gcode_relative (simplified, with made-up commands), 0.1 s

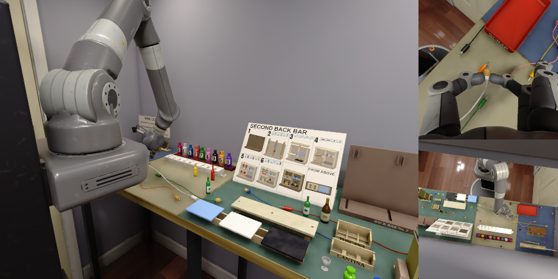R 375 341 930, -28 44 -85, 73 67 11, 7, tips 0 -19 159, 30 106 172, 0 12 161, -30 106 171. Base. Camera -106 -501 1275, 73 64 -25, 66 -75 1

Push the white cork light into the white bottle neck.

G91 G1 X-2.1 Y9.3 Z14.6 A-2.0 B-1.8 C3.1 S0.0
M100 (thumb) 0.0 1.0 -0.5
M100 (middle) 0.0 -1.0 -1.0
M100 (ring) 0.0 -1.5 0.7
